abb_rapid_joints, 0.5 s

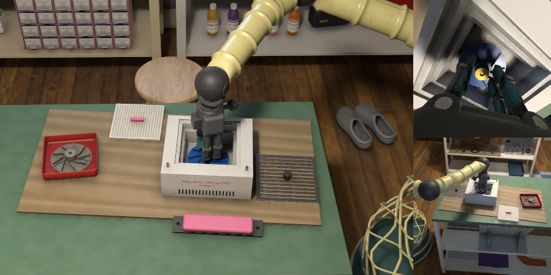R joints 104 16 79 84 103 84 -135, 792 98 81, 2 0 -100, -38 92 -1, 38. Torso joints 442. Base. Camera 698 1315 1332, 6 -71 -70, -99 -10 2
MoveAbsJ [104.1,15.7,79.3,84.5,103.2,84.4,-135.4], vmax, fine, tool0;
g_MoveTo 37.9;
Set_torso [442.4];
Set_base [0.0,0.0,0.0];

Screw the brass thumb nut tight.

MoveAbsJ [105.4,15.3,77.5,84.4,104.7,83.3,-131.7], vmax, fine, tool0;
g_MoveTo 14.9;
Set_torso [441.0];
